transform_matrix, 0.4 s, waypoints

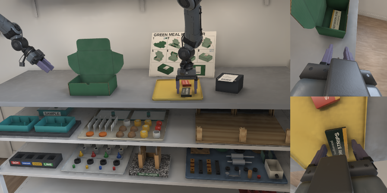R 234 -476 19, 0 0 -100, -5 -100 0, 82. L 276 297 154, -3 -71 -71, -100 5 0, 37. Base. Camera -1137 -449 534, 92 13 -36, 12 -99 -6
right matrix: 0.999 -0.049 -0.001 0.234 -0.049 -0.999 0.001 -0.476 -0.001 -0.001 -1.000 0.019; gripper: 0.082
left matrix: -0.036 -0.999 -0.032 0.276 -0.706 0.048 -0.707 0.297 0.707 -0.003 -0.707 0.154; gripper: 0.037
base: 0.000 0.000 0.000

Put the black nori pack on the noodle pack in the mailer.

right matrix: 0.999 -0.050 0.000 0.234 -0.050 -0.999 0.001 -0.476 0.000 -0.001 -1.000 0.020; gripper: 0.078
left matrix: -0.036 -0.999 -0.032 0.275 -0.706 0.048 -0.707 0.297 0.707 -0.003 -0.707 0.154
